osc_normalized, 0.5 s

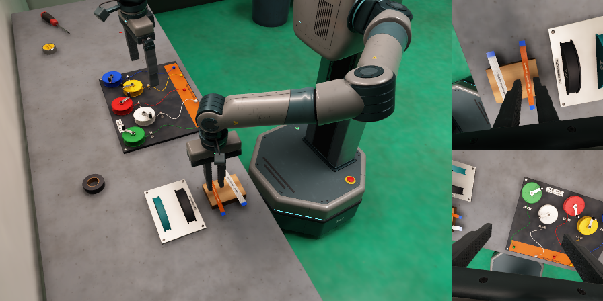R 734 -7 263, 0 0 -100, 0 -100 0, 128. L 691 310 63, 0 0 -100, 98 -21 0, 21. Camera 1017 908 939, -35 -58 -74, -86 51 0

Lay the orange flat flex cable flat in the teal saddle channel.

[0.000, 0.000, 0.000, 0.000, 0.000, 0.000, -1.00, 0.002, 0.004, -0.152, 0.000, 0.000, 0.000, 0.67]
